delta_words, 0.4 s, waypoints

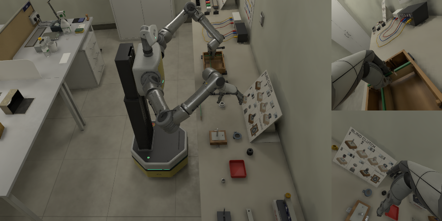R 249 1105 1095, 0 100 0, 100 0 -7, 104, tips 9 -10 133, 25 112 135, 6 113 135, -11 113 131. L 263 1389 1941, 2 100 8, 3 8 -100, 1, tips 17 -40 134, 26 -56 136, 7 -58 135, -11 -47 60. Base. Camera 1445, -8 72 69, 99 11 0

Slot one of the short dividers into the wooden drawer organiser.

Rm500500500 L left 1 down 13 tipleft 1 open 1t498489496i499506498m499504498r500501500 B500500500
